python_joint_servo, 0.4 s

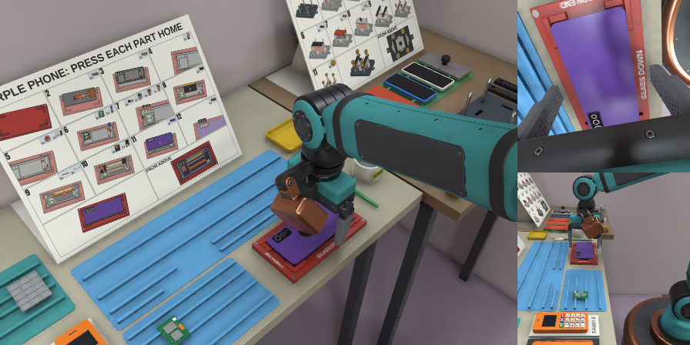R joints 34 -11 124 0 67 -103, 439 -254 29, 0 0 -100, -93 36 0, 101. Camera 264 336 702, 32 -66 -68, -90 -44 0
arm.servo_j([0.591, -0.192, 2.158, -0.002, 1.177, -1.798])
arm.gripper.move(0.101)

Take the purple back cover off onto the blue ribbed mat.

arm.servo_j([0.593, -0.187, 2.166, -0.001, 1.165, -1.801])
arm.gripper.move(0.095)
